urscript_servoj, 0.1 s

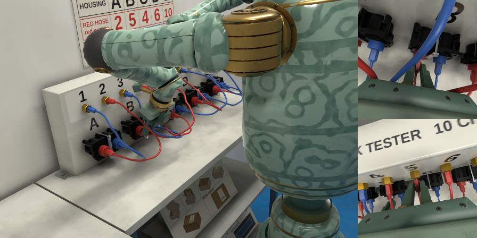R joints 108 24 -114 99 -132 75 -117, 559 -98 208, 47 0 -88, -1 -100 0, 15. L joints 94 15 -120 100 -152 75 -98, 503 51 83, 49 0 -87, 0 -100 0, 15. Torso joints 356. Base. Camera -207 780 554, 57 -72 -40, -80 -60 -6
servoj([1.8924, 0.4202, -1.9952, 1.7306, -2.3047, 1.3021, -2.0465]) # right
rq_move(219) # right
servoj([1.6358, 0.2660, -2.0912, 1.7464, -2.6590, 1.3022, -1.7032]) # left
rq_move(219) # left
set_torso([0.356])
set_base([0.000, 0.000, 0.0000])

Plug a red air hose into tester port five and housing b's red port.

servoj([1.8789, 0.4066, -1.9914, 1.6741, -2.2999, 1.2786, -2.0721]) # right
rq_move(254) # right
servoj([1.6276, 0.2648, -2.0804, 1.6928, -2.6370, 1.2663, -1.7326]) # left
rq_move(254) # left
